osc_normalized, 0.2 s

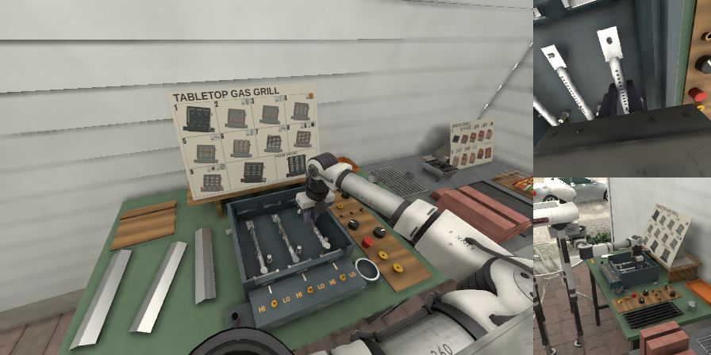R 581 -299 945, 0 0 -100, -1 -100 0, 17. Base. Head -19 38. Camera 252 -28 1442, 75 -25 -62, -32 -95 0

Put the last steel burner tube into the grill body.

[0.012, 0.009, -0.060, 0.008, 0.024, 0.014, 1.00, 0.000, 0.000, 0.000, 0.000, 0.000]
